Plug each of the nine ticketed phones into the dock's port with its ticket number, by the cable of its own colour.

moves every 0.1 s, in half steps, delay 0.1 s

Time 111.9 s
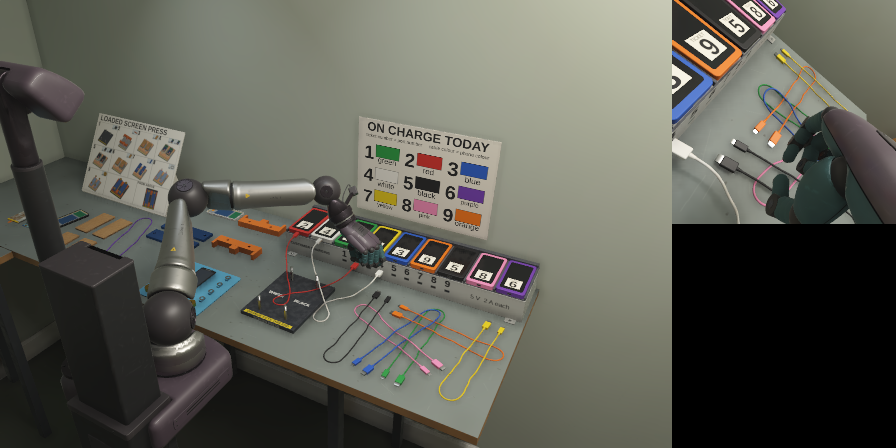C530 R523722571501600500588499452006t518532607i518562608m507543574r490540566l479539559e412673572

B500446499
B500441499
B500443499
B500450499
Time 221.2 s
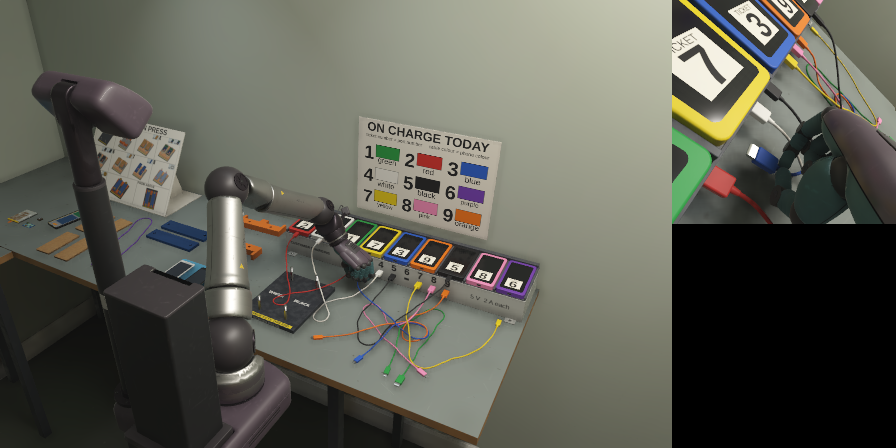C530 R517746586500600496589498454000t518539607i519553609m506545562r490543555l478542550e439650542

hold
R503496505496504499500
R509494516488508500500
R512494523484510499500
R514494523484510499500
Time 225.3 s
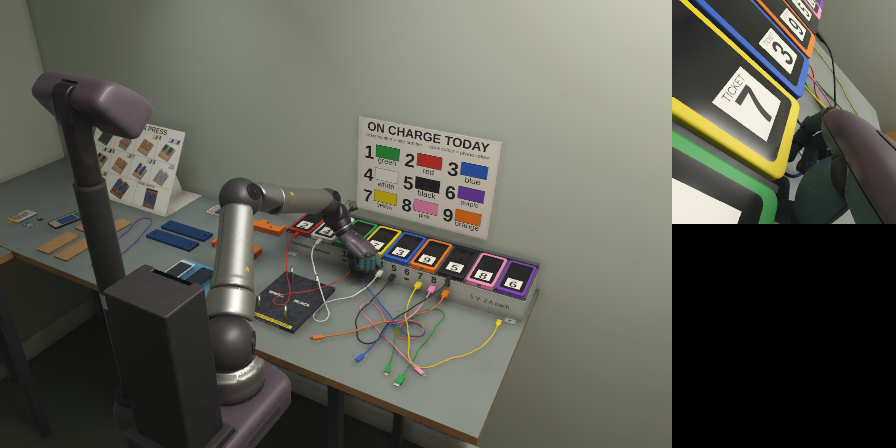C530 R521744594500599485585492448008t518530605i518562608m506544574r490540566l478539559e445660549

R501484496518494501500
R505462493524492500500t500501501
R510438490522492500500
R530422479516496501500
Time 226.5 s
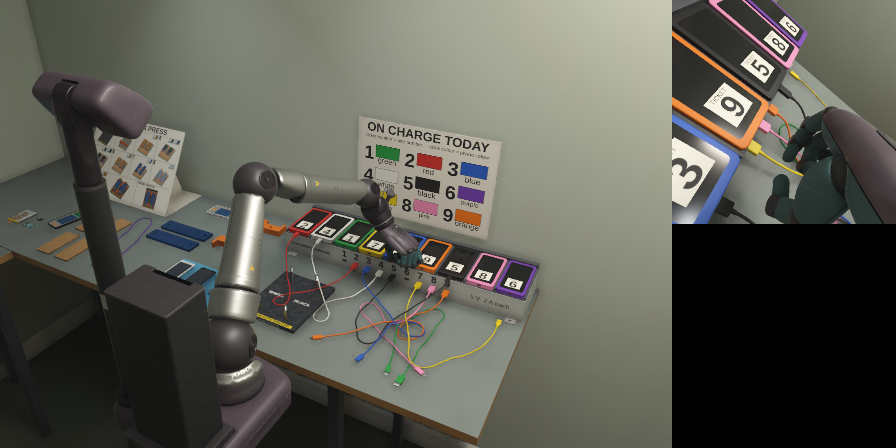C530 R549728577499600500587500451006t518532606i518562608m506544575r490540566l478539559e456645538

R612500429500502498500
R612500429
R612500429
R612498429
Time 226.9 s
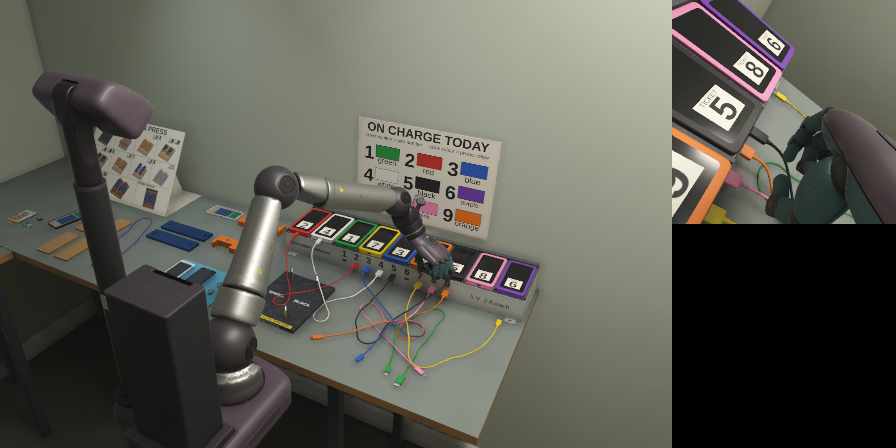C530 R571728564500600500587500451006t518532606i518562608m506544575r490540566l478539559e471647536

R612498429
R611498429
R611502429
R599510435502502500500
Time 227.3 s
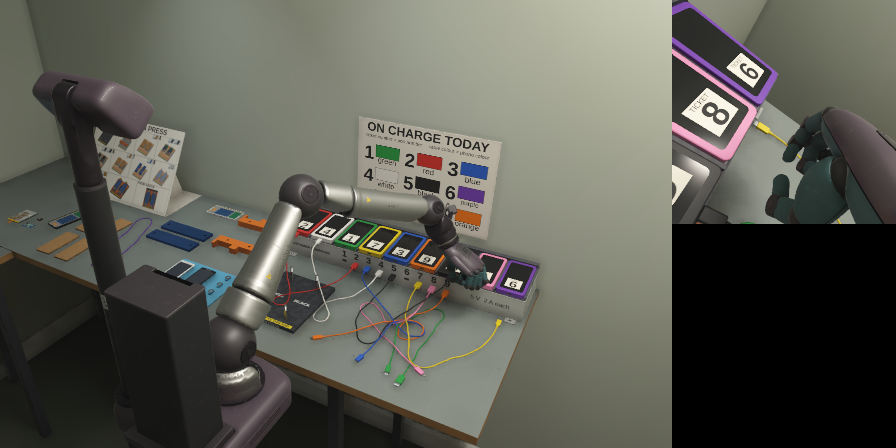C530 R590728552500600500587500451006t518532606i518562608m506544575r490540566l478539559e485651532

R585522444
R567538457
R548554468500500498500
R533562477
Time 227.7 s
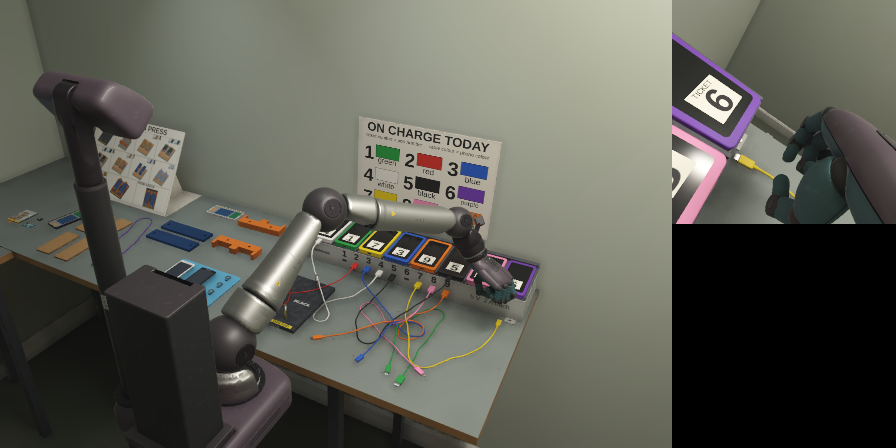C530 R602733544499600500587501450006t518532606i518562608m506544575r490540566l478539559e494656529

R521562486
R510546492
hold
R498508498
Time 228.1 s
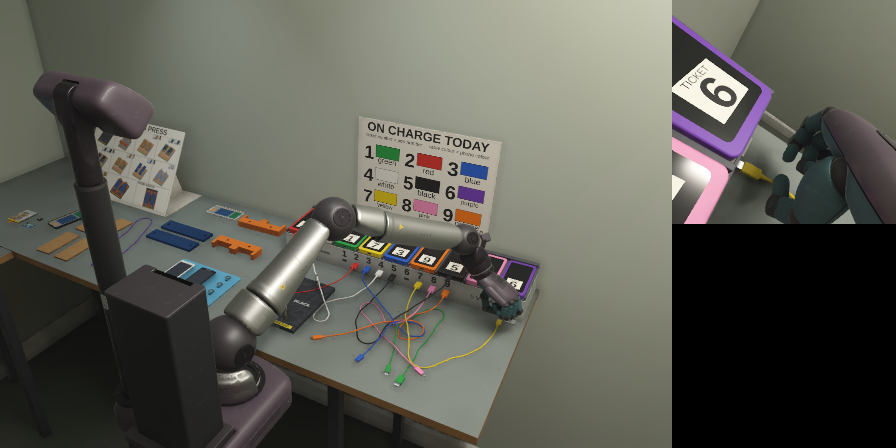C530 R606743542500600500587500450006t518532606i518562608m506544575r490540566l478539559e499663529

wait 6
R498498500
hold
hold
R498516498500494500500
R499532496500490500500
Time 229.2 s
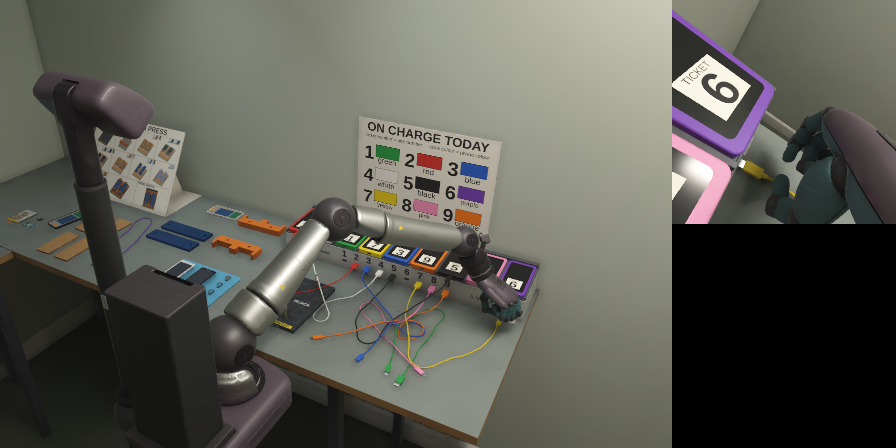C530 R606743542500600500587500450006t518532606i518562608m506544575r490540566l478539559e499663529

R499544496500490500500
R498542498
R498534500
R498524500
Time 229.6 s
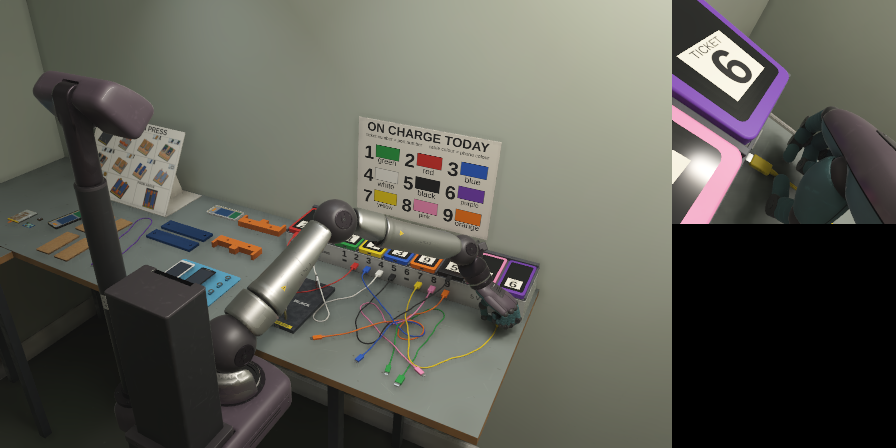C530 R606749542500600500589500454006t518532606i518562608m506544575r490540566l478539559e500664530

hold
hold
hold
Rt499505500i500495500
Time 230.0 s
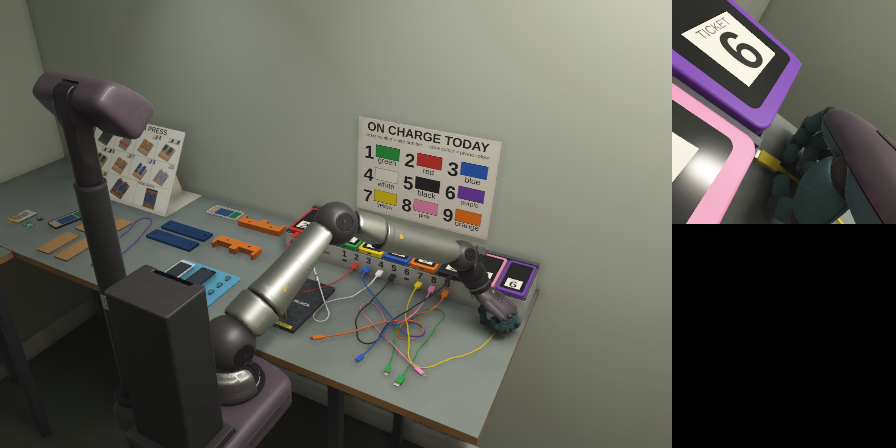C530 R606752542500600500589500454006t518532606i518562607m506544575r490540566l478539559e500666530

hold
hold
Rt500502500i500496500
Ri500496500
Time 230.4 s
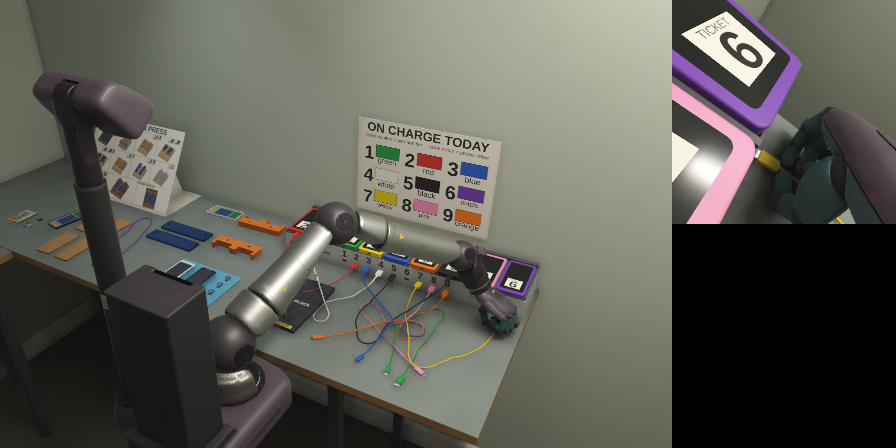C530 R606752542500600500589500454000t517536606i518557607m507544575r490540566l478539559e500666530

Rt500501500i500496500
Rt500502500i500496500
Rt500503500
Rt501503499i501497499m500500499
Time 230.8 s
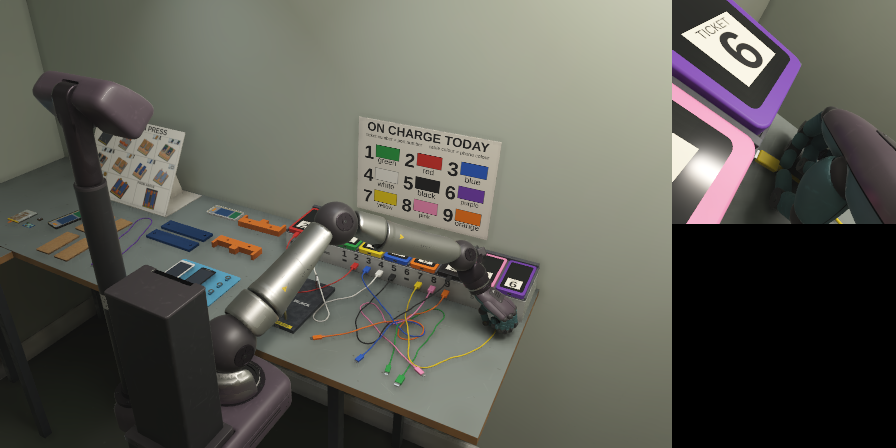C530 R606752542500600500589500454000t517538606i519553608m507544575r490540566l478539559e500666530

Rt501504498i501496498m500500498r500500499l501500499
Rm500500498r500500498
Rm500500498l500500498
hold
Rr500500499
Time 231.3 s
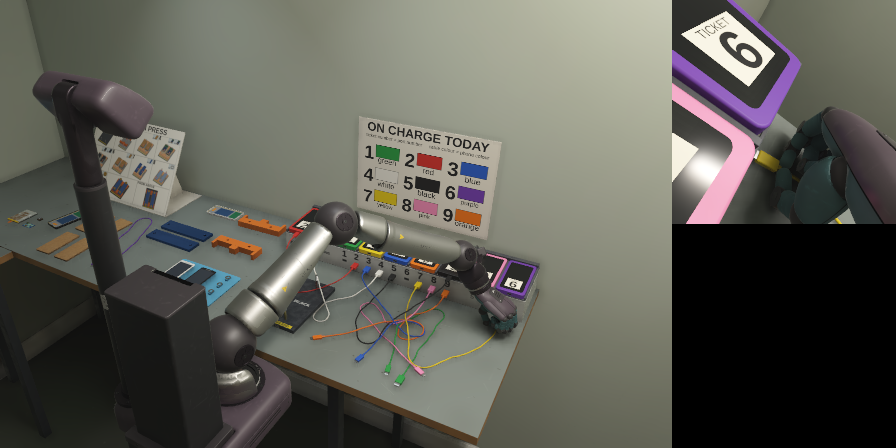C530 R606752542500600500589500454000t518539606i519553607m507544572r490540564l479539558e500666530

Rm500500499
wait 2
R498484500
R496464499
R493432503
R487408504
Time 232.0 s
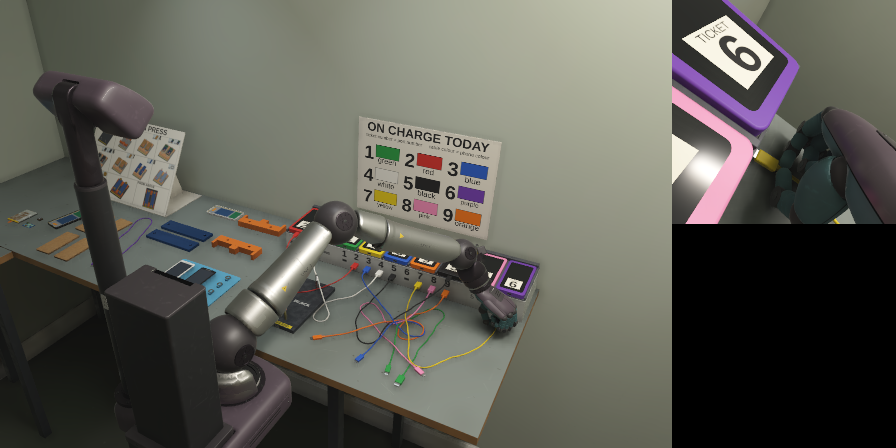C530 R605749542500600500589500454000t518539606i519553608m507544571r490540563l478539557e499663530

R473390513t501505497i501495497m500500499r500501499l501500499
R455386522t501506497
R428408538497504504500i501494497
R403438552495506505500t501507496i501493496m500500499r500500499
